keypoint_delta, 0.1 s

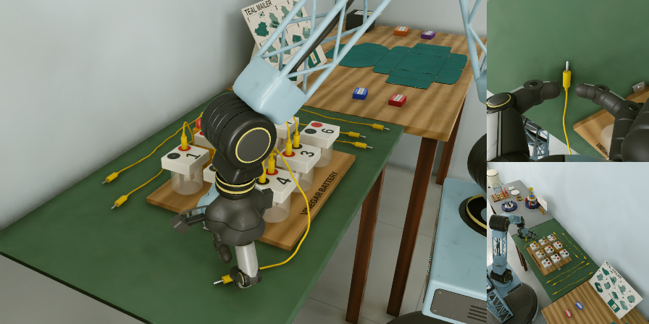R -21 567 630, -5 99 11, -42 -12 90, 20, tips 0 -22 158, 30 124 157, 0 20 160, -30 123 159. Base. Camera 598, 0 50 87, 100 0 0

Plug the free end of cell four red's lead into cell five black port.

R499521502498500504502501496t500500500m500500500r500502498
